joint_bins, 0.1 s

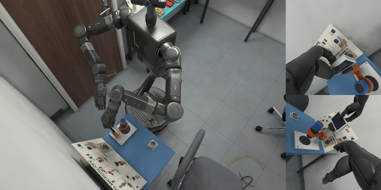R joints 77 28 -97 109 -148 37 -137, 450 66 987, 29 19 -94, 45 84 31, 96, tips 15 -12 123, 21 106 124, 4 106 125, -13 107 122, -28 104 102. L joints 71 50 -63 111 45 -96 53, 504 268 1084, -2 20 -98, -99 -13 0, 10, tips 15 -33 124, 23 -57 125, 9 -57 125, -10 -42 57, -22 -41 52. Torso joints 382. Base. Camera 590 708 2126, -29 -40 -87, -78 62 -2

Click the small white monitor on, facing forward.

128 128 128 128 128 128 128 255 128 128 128 128 128 128 128 128 128 128 128 128 128 128 128 126 128 127 128 127 129 128 0 128 127 128 128 128 128 128 129 128 128 128 128 128 128 128 128 128 128 128
